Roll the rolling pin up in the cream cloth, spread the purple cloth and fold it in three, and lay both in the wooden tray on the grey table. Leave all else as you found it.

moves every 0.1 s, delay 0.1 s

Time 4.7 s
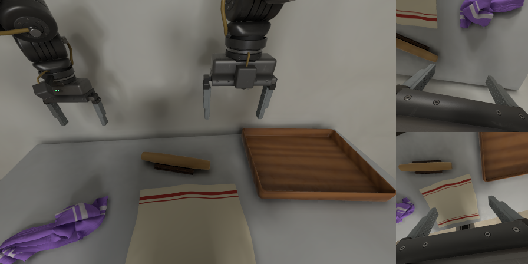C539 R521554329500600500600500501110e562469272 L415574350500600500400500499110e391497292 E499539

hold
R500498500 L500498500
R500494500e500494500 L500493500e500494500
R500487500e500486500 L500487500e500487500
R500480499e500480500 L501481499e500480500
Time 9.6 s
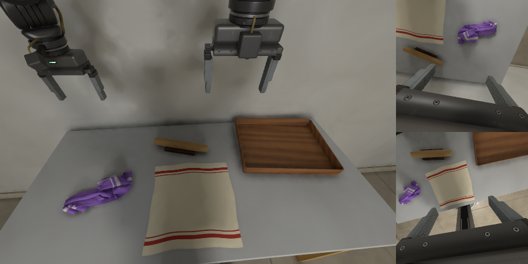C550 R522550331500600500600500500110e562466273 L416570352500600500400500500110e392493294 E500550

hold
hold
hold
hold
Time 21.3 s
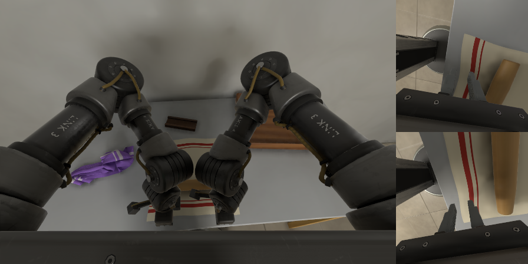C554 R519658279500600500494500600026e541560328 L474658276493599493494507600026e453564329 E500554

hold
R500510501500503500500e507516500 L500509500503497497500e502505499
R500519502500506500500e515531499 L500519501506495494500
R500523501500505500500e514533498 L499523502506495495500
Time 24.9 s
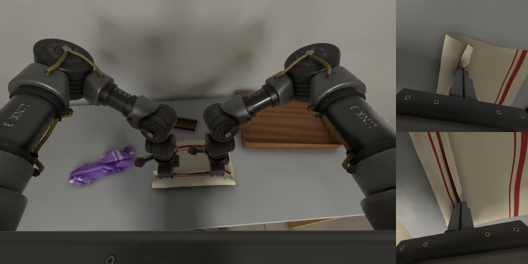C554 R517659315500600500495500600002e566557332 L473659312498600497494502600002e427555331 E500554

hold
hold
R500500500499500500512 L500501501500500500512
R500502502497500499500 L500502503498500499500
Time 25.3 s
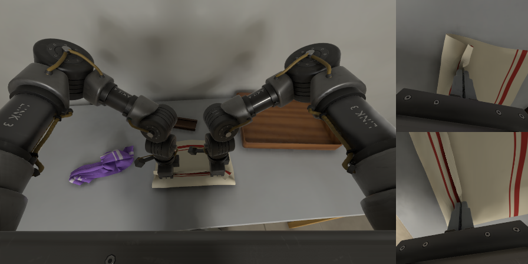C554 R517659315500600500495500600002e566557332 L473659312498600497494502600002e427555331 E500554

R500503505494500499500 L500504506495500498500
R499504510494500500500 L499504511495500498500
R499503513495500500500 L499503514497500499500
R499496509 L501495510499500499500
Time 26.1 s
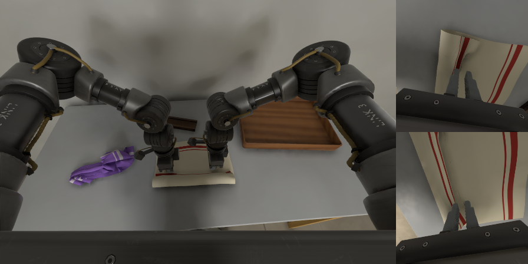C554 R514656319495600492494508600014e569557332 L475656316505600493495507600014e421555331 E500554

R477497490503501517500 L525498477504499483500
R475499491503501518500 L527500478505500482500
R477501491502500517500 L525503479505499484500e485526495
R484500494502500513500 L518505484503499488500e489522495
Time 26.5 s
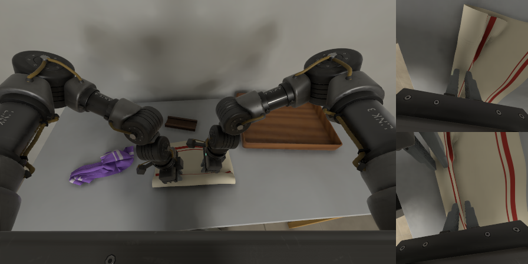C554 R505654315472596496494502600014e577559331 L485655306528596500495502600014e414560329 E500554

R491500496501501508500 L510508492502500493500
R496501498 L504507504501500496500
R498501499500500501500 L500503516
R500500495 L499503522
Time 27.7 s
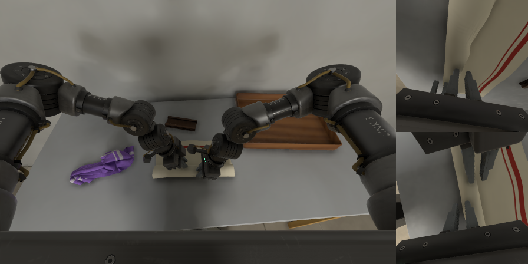C554 R501656313462592498494499600014e582567330 L488656323538592502494500600014e406564327 E500554

R499504523 L499494504
R499504522e498496501 L500495495
R499505522 L500498489
R499504522 L501502487
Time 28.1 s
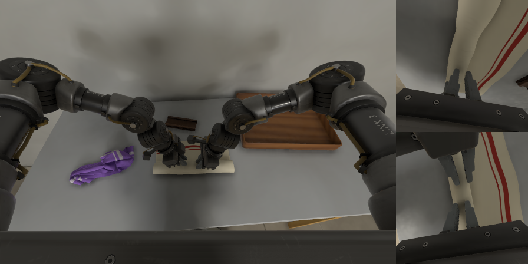C554 R501656322462593498494500600014e583565330 L488654323538593503494500600014e406562327 E500554

R499503522 L501505490
R499504521 L500507498
R499504522 L499508506
R499502520 L499505514
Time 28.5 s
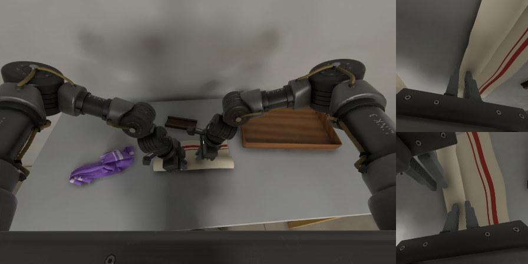C554 R500656331462593498494500600014e582564330 L488656320538593503494500600014e406564327 E500554

R498499517 L498502519
R499495511 L498503522
R500493504 L498503523
R501495495 L498503522
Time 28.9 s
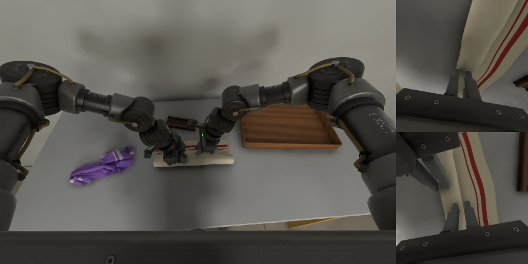C554 R500655336462593498494500600014e581564330 L488656328538592503494499600014e406563326 E500554

R501497489 L498504520e505496502
R500499491 L498504513e505496502
Le503500501
hold
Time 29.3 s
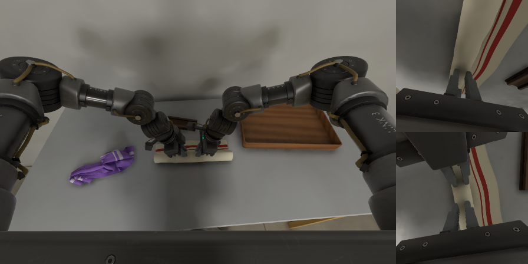C554 R500654333462593498494500600014e582563331 L487656335538592502494500600014e407561327 E500554

hold
R500500501
hold
hold
R500501501
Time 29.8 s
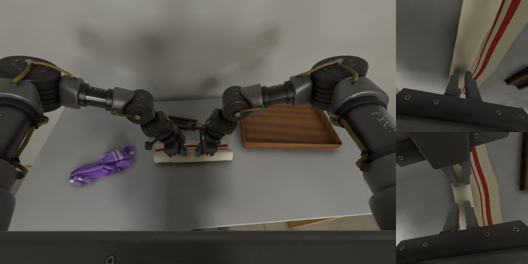C554 R500654333462593498494500600014e582563330 L487656335538592502494500600014e407561327 E500554

hold
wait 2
R500503498 L498504508
R500505496 L498504516
R500507500e498502500 L498505520
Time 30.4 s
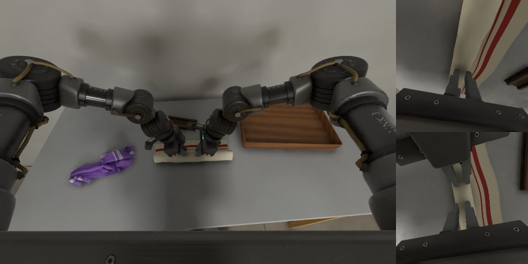C554 R500654333462593498494500600014e582563330 L487655336538592502494500600014e407561327 E500554

R500508506e497501500 L498505520
R499505513 L498502517
R499504515 L498499515
R499504518 L499496510
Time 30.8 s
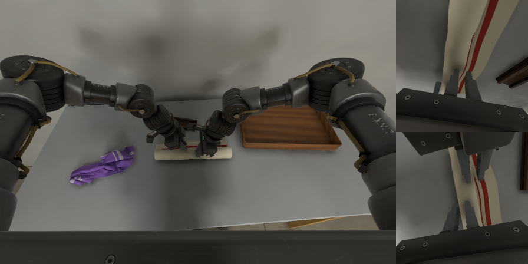C554 R500656335462593498494500600014e581564330 L487657343538593502494500600014e408561328 E500554

R499504519 L499493504
R498503519 L500494495
R498503519 L500498489
R499503520 L500502488
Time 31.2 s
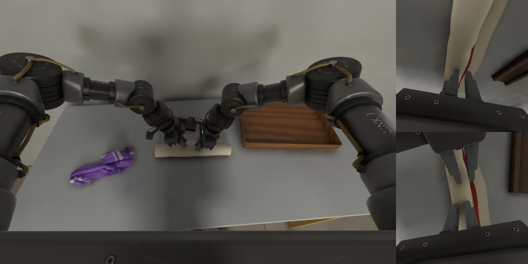C554 R500656342462593498494500600014e579563330 L486654344538593502494500600014e408559327 E500554

R499503520 L500506491
R498504520 L500508499
R499504519 L500508506
R499501517 L500505512
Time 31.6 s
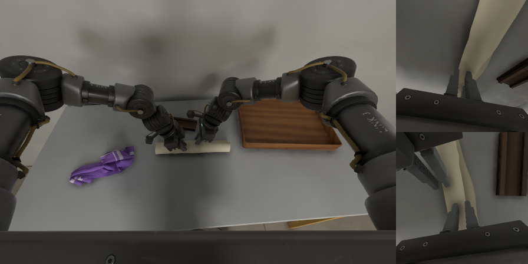C554 R499656350462593498494500600014e576563331 L486656341538593503494500600014e408561327 E500554

R499498514 L499503516
R499494510 L499503519
R499493504 L499503520
R500495496e502494501 L498504520
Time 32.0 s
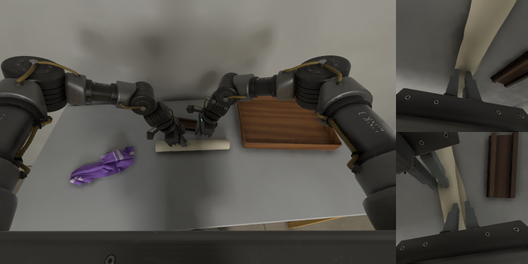C554 R499656356462593498494500600014e574563331 L486656347538592503494500600014e409561328 E500554

R501498490e505495500 L498504520
R501502489 L498504520
R501506492 L498506521
R500509499 L498506521500500501500
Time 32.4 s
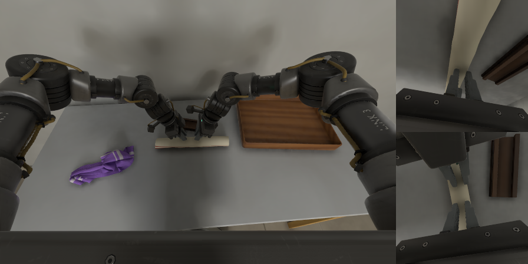C554 R499654353462593498494500600014e575561332 L486656356538592502494500600014e411561329 E500554

R499508506 L498507520
R499506511 L497504518
R499506514 L497501516
R499506518 L499497511e505495502
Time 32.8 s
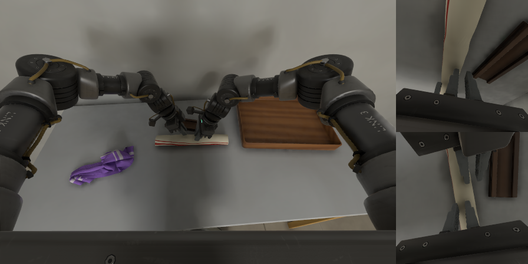C554 R499656356462592499495499600014e573563332 L485656364537593502494501600014e416561330 E500554

R499505518 L500493504e501491501
R499504518 L501494496
R499503517 L500497490
R499496511 L500497492
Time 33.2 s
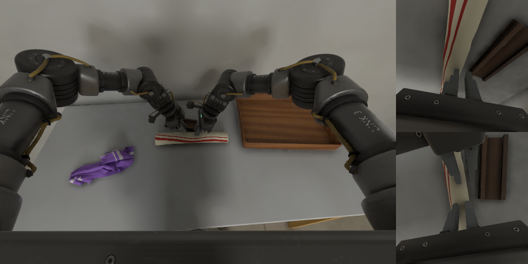C554 R498656362462593498494500600014e570563331 L485654365537593502494500600014e416559330 E500554

R499489505 L500495498
R499489501
hold
hold
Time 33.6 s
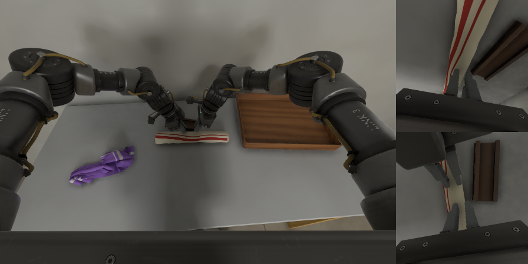C554 R498653365462593498494500600014e569561331 L485653362537593502494500600014e415558329 E500554

hold
hold
hold
hold
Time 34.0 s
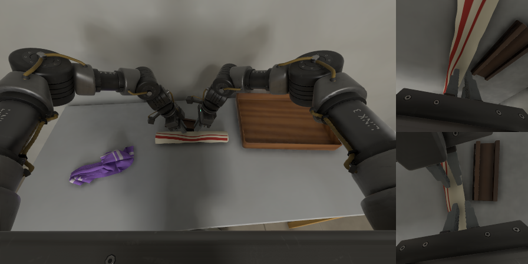C554 R498653365462593498494500600014e569561331 L485653362537593502494500600014e415558329 E500554

hold
hold
R512494495499503497512 L503494498501503502512
R524487490498506495500 L506488496502506505500
R535486486498509493500e527482499 L510488494503509508500
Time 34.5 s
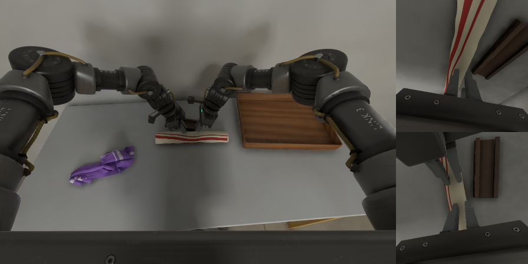C554 R502651363465594498497501600014e571560331 L486651362536593502497499600014e416557329 E500554

R541490483497511492500e527484499 L512492492503511509500
R545493482497512491500e529486497 L512495493503512509500
R545494482497513490500e528488496 L511497494502512510500
R545495481497513490500e527488495 L511497493502512510500
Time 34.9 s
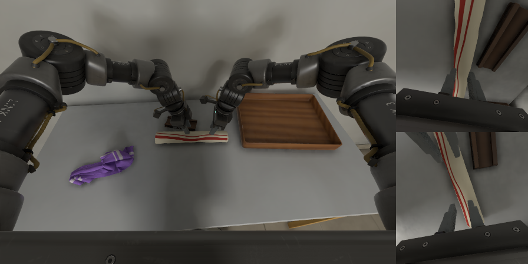C554 R518647357476597500514504599026e582553331 L490648359524597501513495599026e425551331 E500554

R545495481497512490500 L512496492502512510500
R546495481498512490500 L512497492501513509500
R546495482499513490500 L513497493501513509500
R546495481499513490500 L512497493501512510500
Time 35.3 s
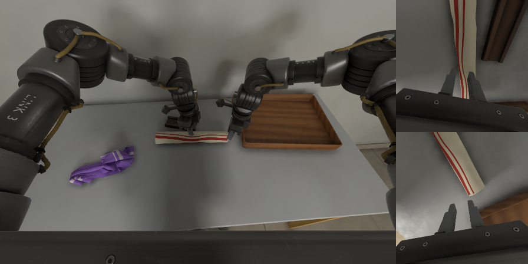C554 R538645349490599500532503595026e593549328 L495647356511599500532496595026e439547332 E500554

R543495482499512491500e520490492 L511497493500511509500
R527497489500508495500 L507498496500507506500
R510499496500503498500 L502499499500503502500
hold
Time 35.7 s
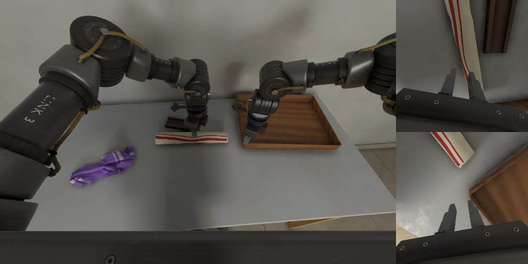C554 R552645343499600500546500589026e602546325 L499647354500600500544500590026e451545330 E500554

hold
hold
hold
L502499499
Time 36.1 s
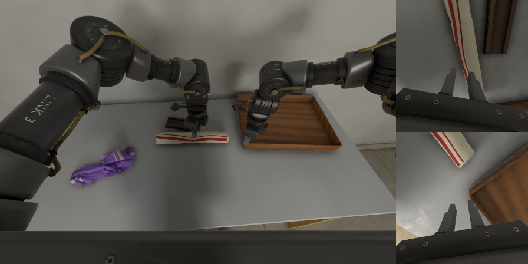C554 R552645343500600500546500589026e603546324 L499647354500600500544500590026e452545330 E500554

hold
hold
L500500500
hold
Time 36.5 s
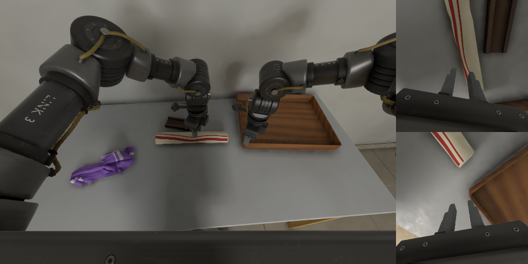C554 R552645343500600500546500589026e602546324 L499647354500600500544500590026e452545330 E500554

hold
B500500503
B502500511
B506500523
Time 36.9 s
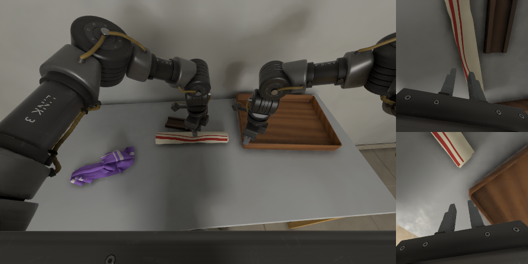C554 R552645343500600500546500589026e602546324 L500647354500600500544500590026e452545330 E500554

R498500501 L498500501 B509500536
L497501502 B511500547
B513501557
R498499500 B516501566
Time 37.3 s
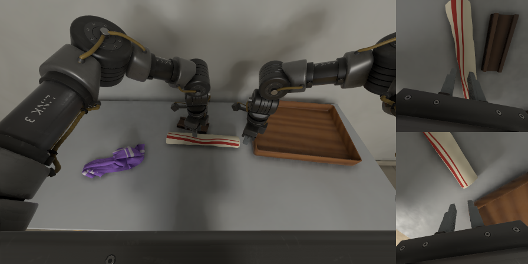C554 R552645343499600500546500589026e604546322 L499647354500600500544500590026e454545330 E500554

B517501571
L499500500 B518501576
B518501579
B519502580
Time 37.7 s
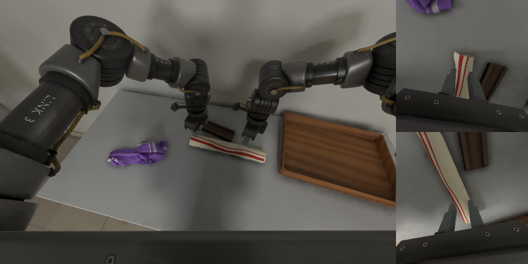C554 R551644343499600500546500589026e605546320 L499647354500600500544500590026e455545331 E500554

B519501577
L499499499 B518501575
B516501569
B515501563
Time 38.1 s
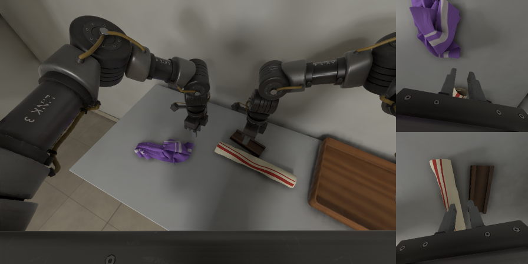C554 R551644343500600500546500589026e605546321 L499647354500600500544500590026e455545330 E500554

B513501553
B510501543
R501500499 L502500499 B507501531
B505500519
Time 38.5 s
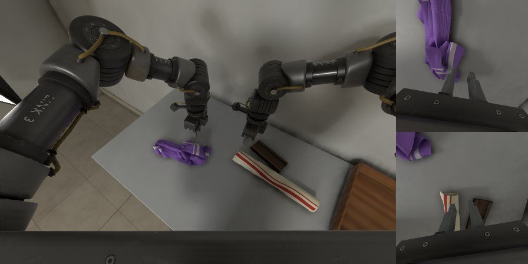C554 R552644343500600500546500589026e604546323 L499647354500600500544500590026e453545330 E500554

R502500498 L502499499
hold
R502500499
hold
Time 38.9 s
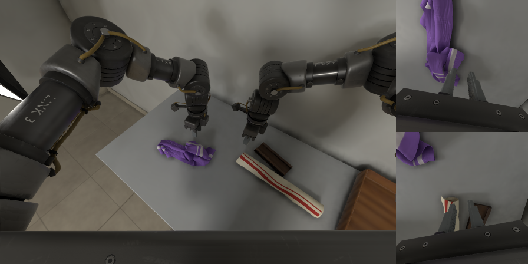C554 R552645343500600500546500589026e602546325 L499647354500600500544500590026e452545330 E500554

L500500500
hold
hold
hold
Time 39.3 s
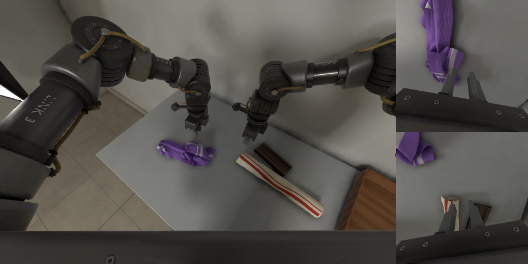C554 R552645343500600500546500589026e603546324 L500647354500600500544500590026e452545330 E500554

L492516503500506500500
L484531506500512500500
L481538506500513500500e491529502
L486535505501510500500e494528501
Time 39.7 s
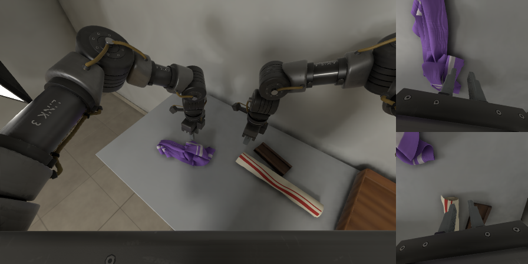C554 R552645343500600500546500589026e602547325 L496655356500600500554500584026e451549331 E500554

L492531502e498525499
L498525500500502500500
L501518499
L501512499
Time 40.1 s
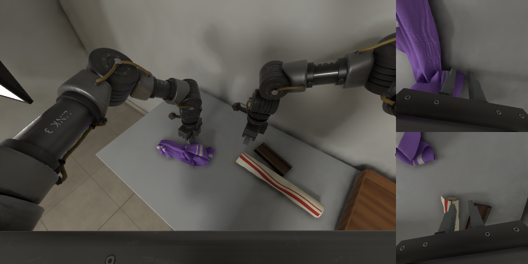C554 R552644343500600500546500589026e602546325 L493667356500600500559500580026e450559330 E500554

L500505501
hold
hold
hold
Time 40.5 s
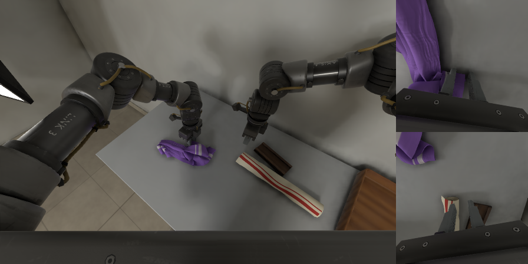C554 R552644343500600500546500589026e602546325 L493668357500600499559500580026e451562330 E500554

L499503500501500500474
hold
hold
hold
